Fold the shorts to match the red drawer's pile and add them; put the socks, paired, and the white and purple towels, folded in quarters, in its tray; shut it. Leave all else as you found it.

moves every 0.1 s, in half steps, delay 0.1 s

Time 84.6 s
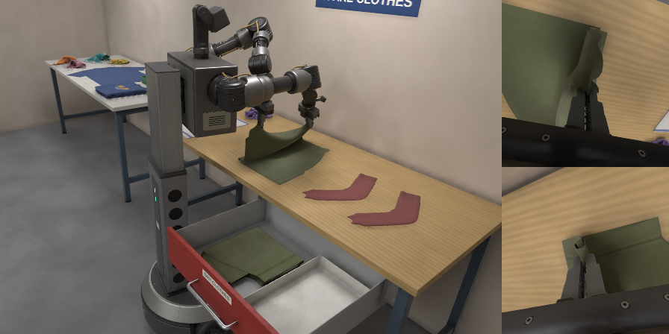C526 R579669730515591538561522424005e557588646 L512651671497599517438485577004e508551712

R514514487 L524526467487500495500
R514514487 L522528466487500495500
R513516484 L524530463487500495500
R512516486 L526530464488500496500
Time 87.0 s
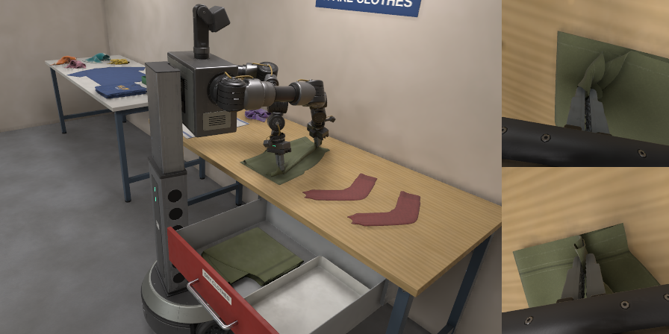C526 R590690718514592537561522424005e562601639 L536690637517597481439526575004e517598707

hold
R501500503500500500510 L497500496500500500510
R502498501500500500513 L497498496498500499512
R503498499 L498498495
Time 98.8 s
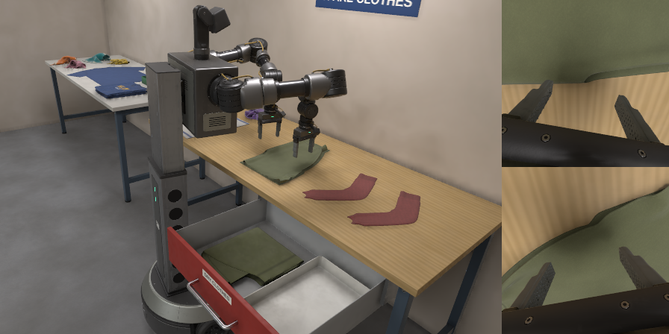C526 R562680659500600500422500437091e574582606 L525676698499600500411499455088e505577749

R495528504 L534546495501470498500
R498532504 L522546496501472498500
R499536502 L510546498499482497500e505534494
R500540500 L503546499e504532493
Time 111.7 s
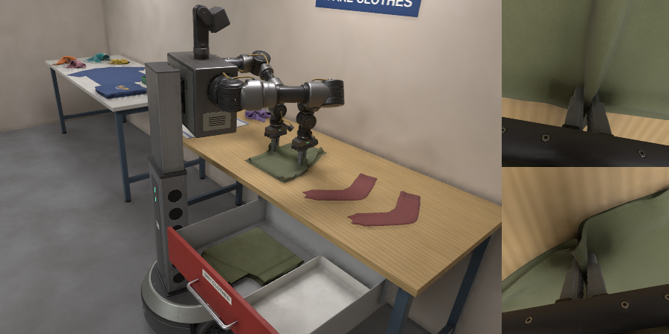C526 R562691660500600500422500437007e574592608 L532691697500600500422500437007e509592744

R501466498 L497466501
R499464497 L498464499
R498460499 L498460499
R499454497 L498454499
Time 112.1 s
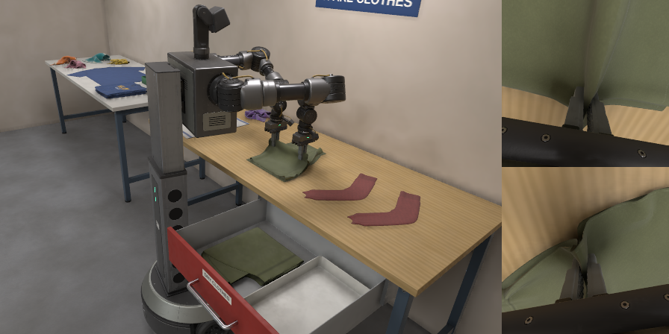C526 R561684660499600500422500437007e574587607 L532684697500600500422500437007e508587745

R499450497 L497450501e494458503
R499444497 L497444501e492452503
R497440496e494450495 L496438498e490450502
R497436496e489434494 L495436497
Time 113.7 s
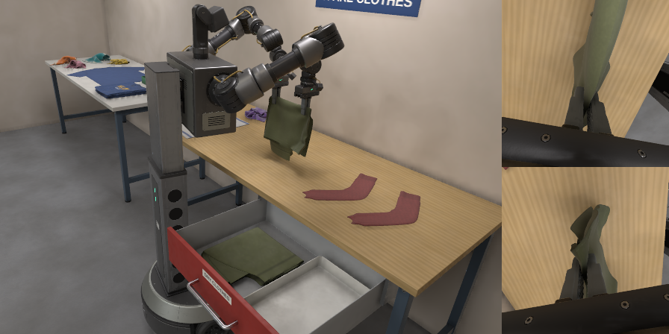C526 R559629658500600501422500437007e562544598 L529629695501600500422500437007e493541743

hold
hold
hold
hold
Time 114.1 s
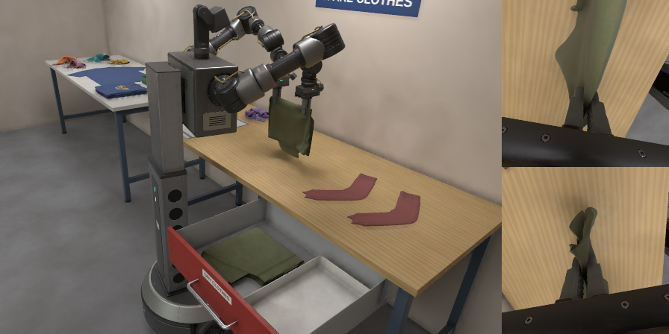C526 R560630658499600500422500437007e562544598 L530630695500600500422500437007e493541743

hold
hold
R501500498
hold
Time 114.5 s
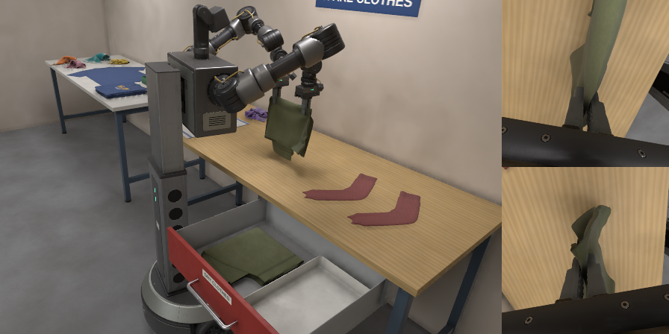C526 R560630658499600500422500437007e562544598 L530630695500600500422500437007e493541743

hold
hold
hold
hold
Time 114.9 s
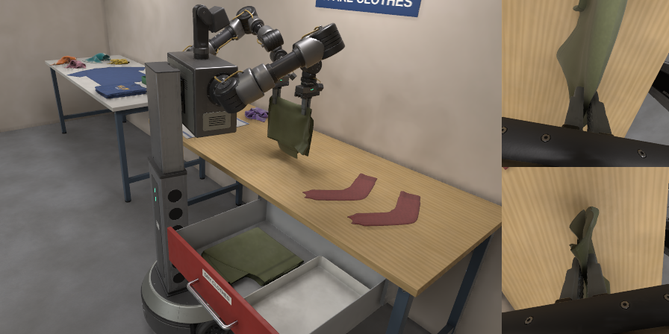C526 R560630658499600500422500437007e562544598 L529630695500600500422500437007e493541743

hold
hold
hold
hold
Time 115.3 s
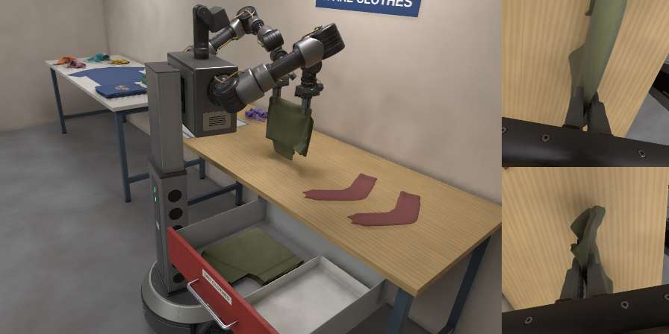C526 R560630658499600500422500437007e562544598 L529630695500600500422500437007e493541743

hold
hold
hold
hold
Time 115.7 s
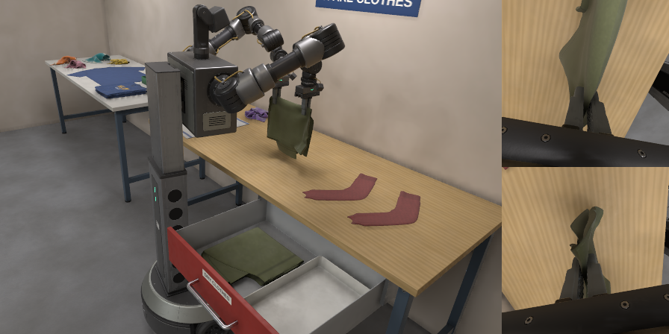C526 R560630658499600500422500437007e562544598 L530630695500600500422500437007e493541743

hold
hold
hold
hold
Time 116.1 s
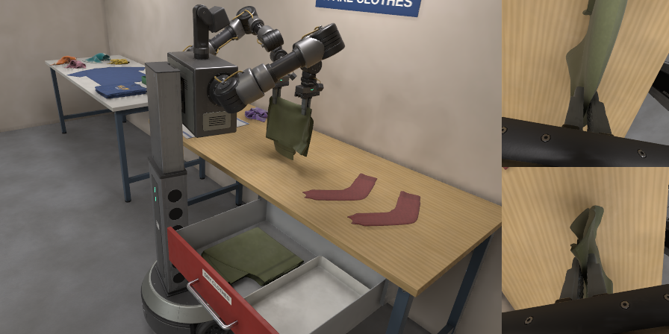C526 R560630658499600500422500437007e562544598 L529630695500600500422500437007e493541743

hold
hold
hold
hold
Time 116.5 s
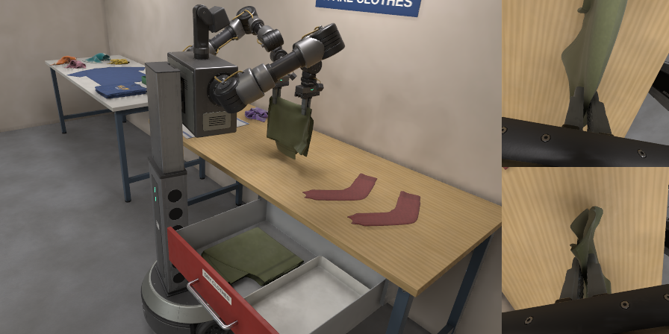C526 R560630658499600500422500437007e562544598 L529630695500600500422500437007e493541743

hold
hold
hold
hold
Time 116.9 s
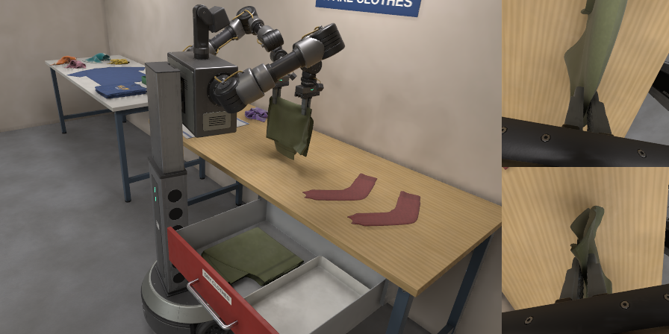C526 R560630658499600500422500437007e562544598 L529630695500600500422500437007e493541743

hold
hold
hold
hold
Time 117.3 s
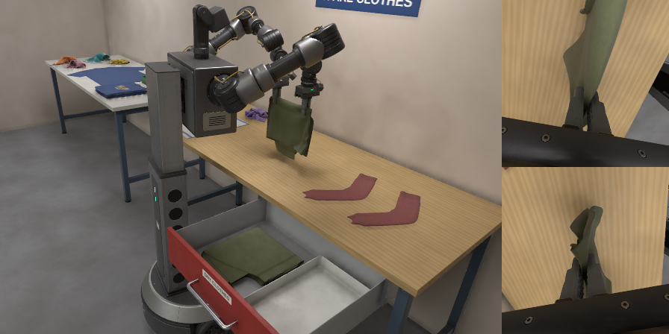C526 R560630658499600500422500437007e562544598 L529630695500600500422500437007e493541743

hold
hold
hold
hold
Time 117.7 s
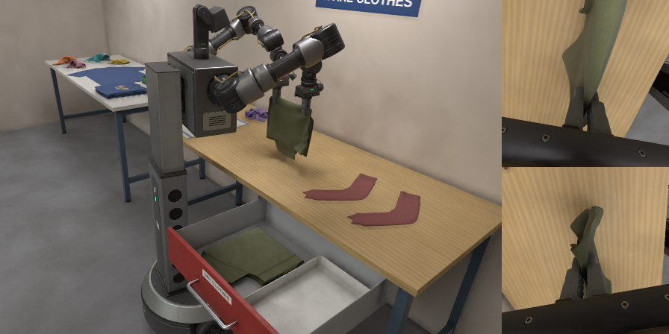C526 R560630658499600500422500437007e562544598 L529630695500600500422500437007e493541743

hold
hold
hold
hold
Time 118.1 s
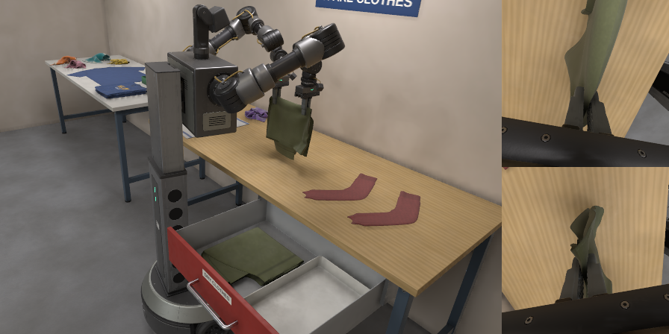C526 R560630658499600500422500437007e562544598 L529630695500600500422500437007e493541743

hold
hold
hold
hold
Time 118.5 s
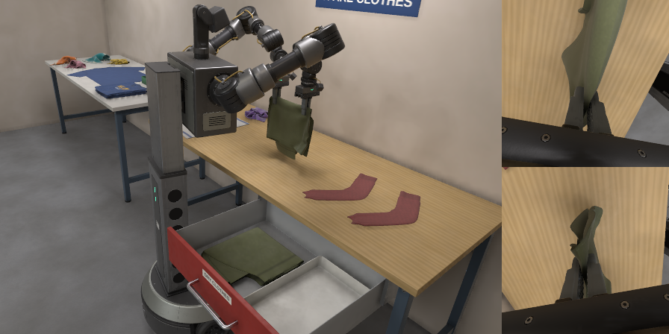C526 R560630658499600500422500437007e562544598 L529630695500600500422500437007e493541743

hold
hold
hold
B500500498
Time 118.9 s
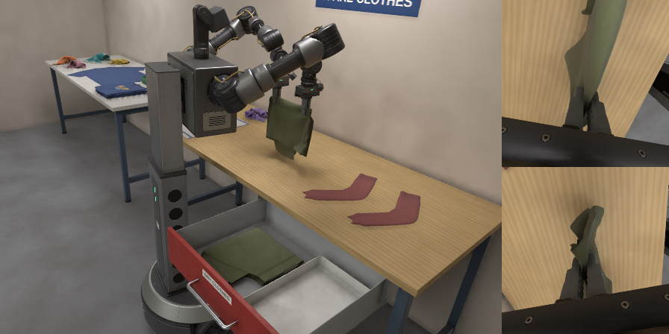C526 R560630658499600500422500437007e562544598 L529630695500600500422500437007e493541743

B497500489
B491500472
L499500497 B486501454
R498498490 B483501441
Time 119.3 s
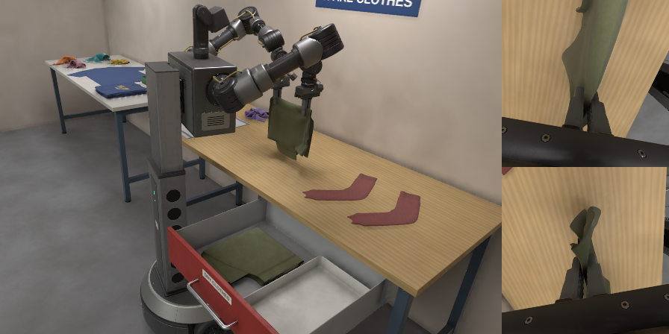C526 R559630651499600500419499441007e556544587 L531630690500600499419500441007e498541737

R498498488 B481501436
B481501438
R499500502498502499500 L499502504 B484501444
R501500504 B488501456
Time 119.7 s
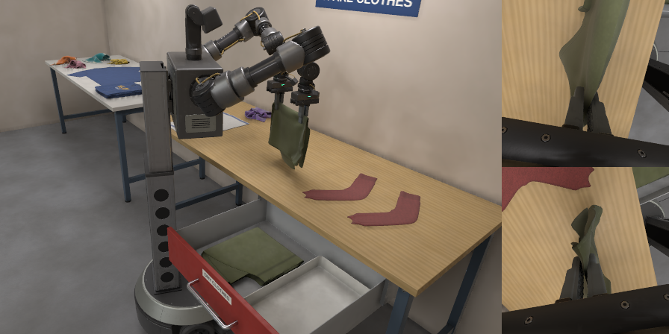C526 R552630627499600501411500455007e542544568 L531629670500600500410500455007e505541725

L501502506 B493500475
R504502503 L503502507 B497500490
R505502505 L503502509 B500500493
B500500483
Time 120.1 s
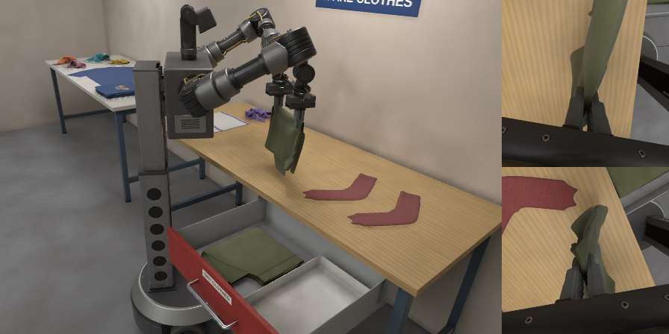C526 R547630615500600500407500464007e532544558 L530629660500600500407500464007e510541716

L500502502 B500500472
R497500491 B500500462
B500500453
B500500444
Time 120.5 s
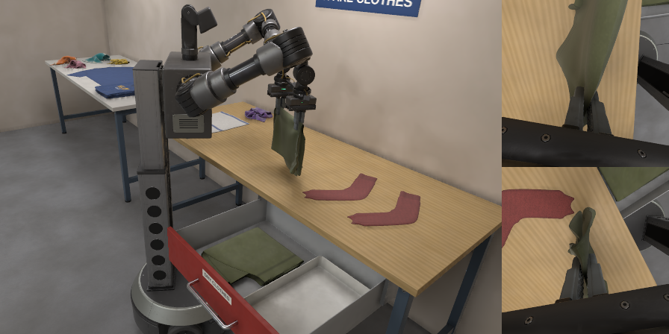C526 R546630607499600500404499470007e526544551 L531630653500600500405500470007e515541711

L502502500 B500500439
R500500498 B500500433
B500500426
L498500498 B500500422
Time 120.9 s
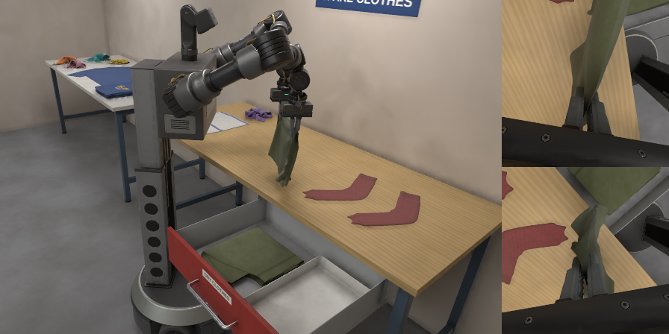C526 R539630586499600500401499488007e509544533 L533630633500600500401500488007e527541693

B500500420
B500500417
B500500417
B500500419
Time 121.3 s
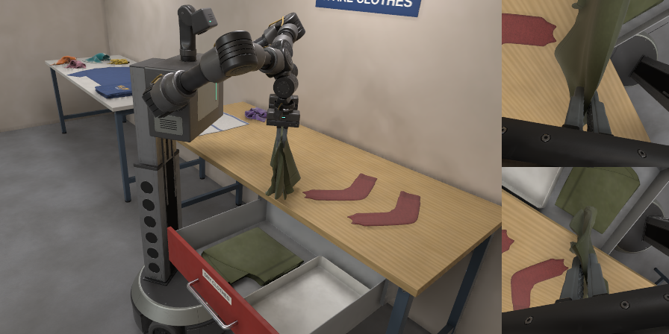C526 R523630559499600500401499512007e482544516 L529630607500600500401500512007e538541667

B500500420
B500500425
B500500429
B500500434
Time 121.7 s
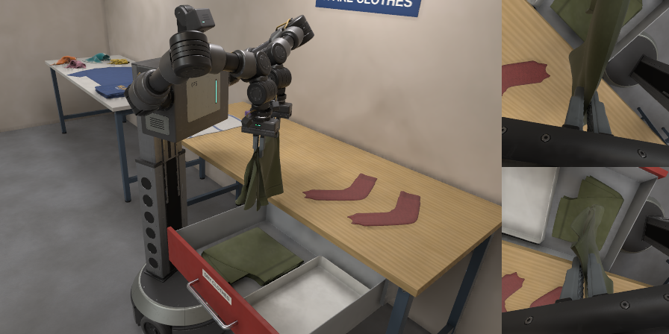C526 R503630539500600500406499535007e453544506 L520630584500600500406500534007e542541639

B500500443
B500500449
R501498502 L503500503 B500500459
B500500467
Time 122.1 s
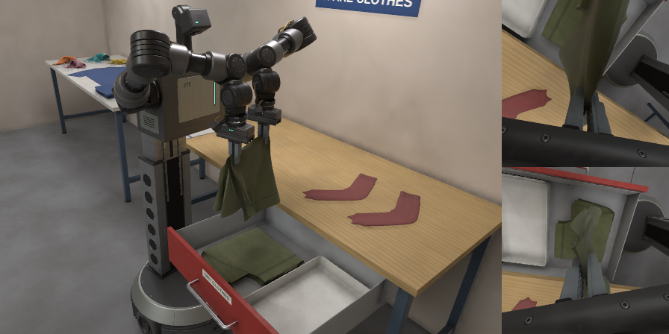C526 R485630526500600501414500551007e430544503 L509630568500600500414500550007e541541619

L503500503 B500500477
R503500503 B500500487
L503500503
hold
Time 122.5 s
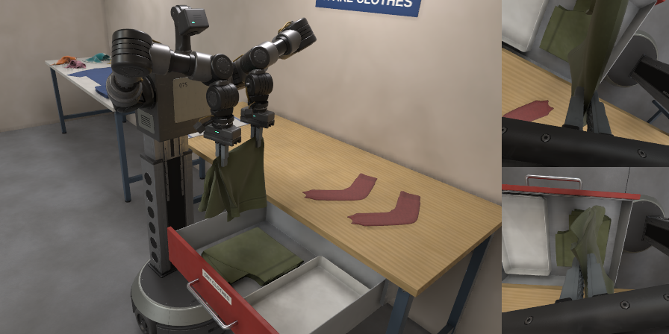C526 R477630522500600501418500557007e420544503 L504630562500600500418500557007e539541610

R501498501
hold
hold
hold
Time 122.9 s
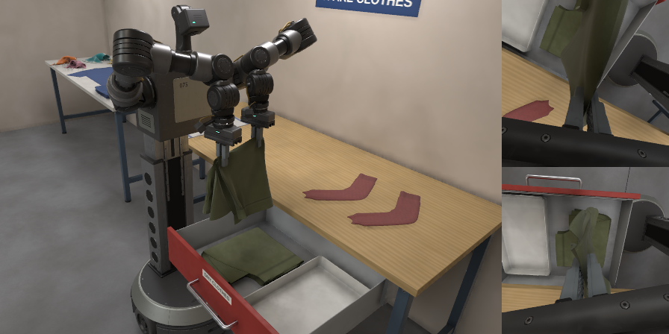C526 R477630522500600500418499557007e420544503 L504630562500600500418500557007e539541610

hold
hold
hold
hold
